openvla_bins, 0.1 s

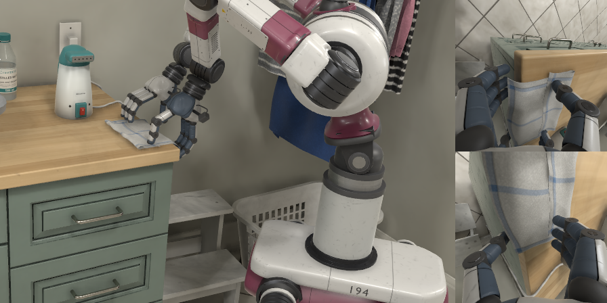R -248 -83 1894, -58 82 -1, -61 -44 -66, 69, tips 0 -44 145, 23 43 147, 0 43 147, -23 43 146. L -166 -20 1776, -48 87 9, -69 -31 -66, 69, tips 0 44 145, 23 -42 147, 0 -43 147, -23 -43 147. Camera 1482, 10 -92 -39

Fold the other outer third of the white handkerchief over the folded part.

127 125 126 128 128 128 142 128 128 128 128 128 128 128 128 128 128 128 128 127 125 126 128 128 128 141 128 128 128 128 128 128 128 128 128 128 128 128
